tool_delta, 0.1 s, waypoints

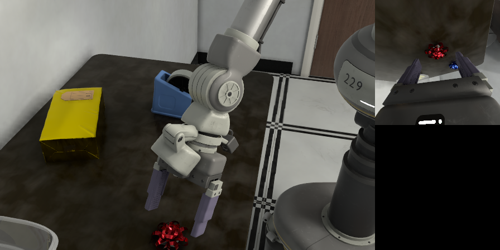R -22 525 467, -30 86 -41, 81 0 -59, 86. Camera 576, 0 59 81, 100 0 0

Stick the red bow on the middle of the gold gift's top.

R497500516
